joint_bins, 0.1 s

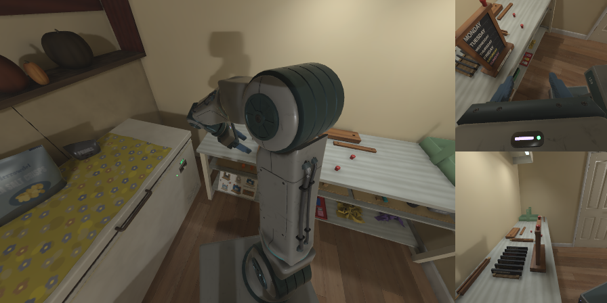R joints -14 12 11 113 -46 84 -48, 451 1 382, 1 -75 -66, -100 -1 0, 70. Torso joints 605. Base. Camera 3 138 799, 70 -10 -71, -14 -99 0

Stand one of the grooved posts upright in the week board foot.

128 128 128 128 128 128 128 162 128 148 128 139
